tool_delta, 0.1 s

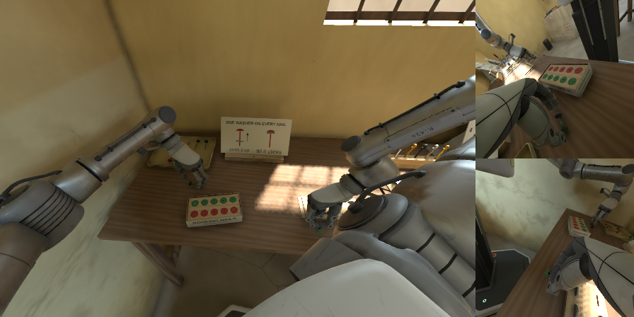R 245 526 256, -3 95 -31, -100 -1 8, 0, tips 19 44 122, 20 56 123, 7 48 70, -11 45 62. L -171 516 431, 0 100 0, -91 0 42, 55, tips 13 -15 134, 26 -86 135, 6 -86 135, -11 -43 72. Base. Head -34 43. Camera 1387, 0 68 73, 100 0 0

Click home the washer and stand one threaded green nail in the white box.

R499500506501501500500t500504499i501496498m500500500r500499501 L500500500500500500501t500500500m500500500r500500500 B500500500
